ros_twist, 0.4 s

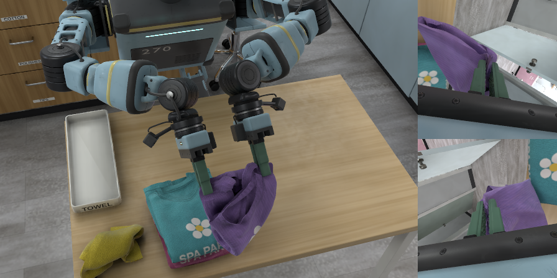R 745 -42 1039, 74 11 -67, -66 -10 -74, 7. L 727 93 1039, 73 9 -67, 67 9 74, 8. Base. Camera 1287 -175 1828, -64 16 -75, 24 97 1

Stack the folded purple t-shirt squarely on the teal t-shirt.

right_twist: {linear: {x: 0.000, y: 0.000, z: 0.000}, angular: {x: 0.00, y: 0.00, z: 0.00}}
right_gripper: {position: 0.007}
left_twist: {linear: {x: 0.000, y: 0.000, z: 0.000}, angular: {x: 0.00, y: 0.00, z: 0.00}}
left_gripper: {position: 0.005}
cmd_vel: {linear: {x: 0.029, y: -0.126}, angular: {z: -0.002}}
